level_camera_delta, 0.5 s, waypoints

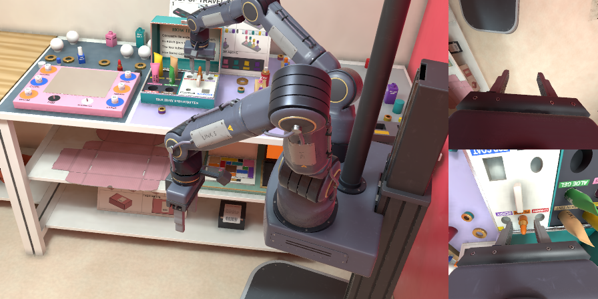R -51 888 1655, 1 98 21, -100 -1 9, 45. L -51 822 815, 0 100 0, -35 0 -94, 60. Base. Camera 1749, 3 61 80, 100 -5 0

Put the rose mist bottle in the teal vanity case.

R560450510506474500500 L500500500 B500500500
